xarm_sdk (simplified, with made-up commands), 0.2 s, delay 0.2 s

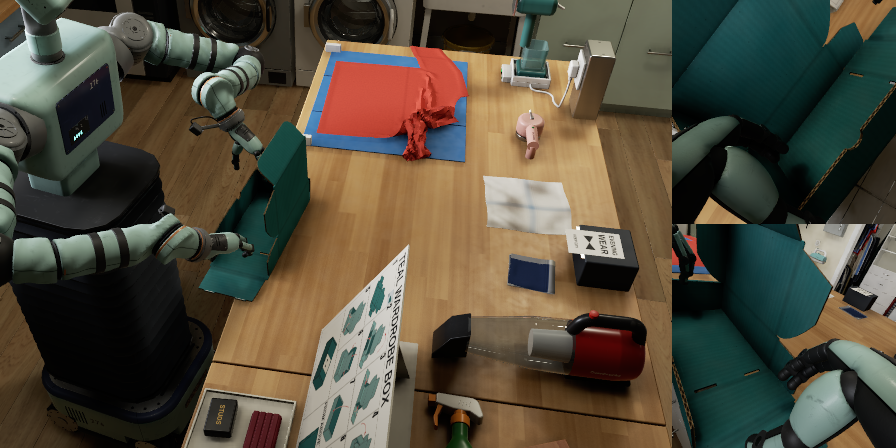R 484 -145 979, -21 41 -89, 84 54 5, 56, tips 13 5 105, 18 74 105, 3 74 105. L 422 109 993, -2 0 -100, -99 11 2, 65, tips 13 0 104, 18 -78 106, 3 -78 105. Base. Camera 1009 -1021 1966, -23 71 -67, 94 33 2
right.set_servo_cartesian([483.6, -145.1, 978.9, 176.6, -27.1, 124.2])
right.set_gripper_position(593)
right.move_thumb(12.5, 5.2, 104.8)
right.move_index(17.8, 73.8, 105.5)
right.move_middle(3.2, 74.3, 105.4)
left.set_servo_cartesian([422.3, 109.3, 992.6, 179.0, -0.2, -96.6])
left.set_gripper_position(689)
left.move_thumb(12.8, -0.4, 104.4)
left.move_index(17.8, -78.3, 105.6)
left.move_middle(3.2, -78.3, 105.3)
base.move(0.0, 0.0, 0.0)

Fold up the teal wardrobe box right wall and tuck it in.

right.set_servo_cartesian([525.4, -165.1, 956.0, 175.0, -30.5, 130.8])
right.set_gripper_position(594)
right.move_thumb(12.6, 4.9, 104.7)
right.move_index(17.8, 74.0, 105.5)
right.move_middle(3.2, 74.4, 105.4)
left.set_servo_cartesian([464.8, 65.3, 970.6, 162.9, 0.1, -96.5])
left.set_gripper_position(545)
left.move_thumb(12.8, -8.5, 104.7)
left.move_index(17.8, -74.5, 105.6)
left.move_middle(3.2, -75.4, 105.3)
